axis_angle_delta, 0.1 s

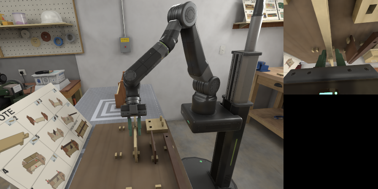R 504 323 69, -1 61 -79, -100 -1 0, 26. Base. Camera 479 835 453, -2 -93 -38, -100 4 -5

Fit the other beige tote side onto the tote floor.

position: -0.1 0.0 0.0; gripper: 0.0
base: 0.0 0.0 0.0
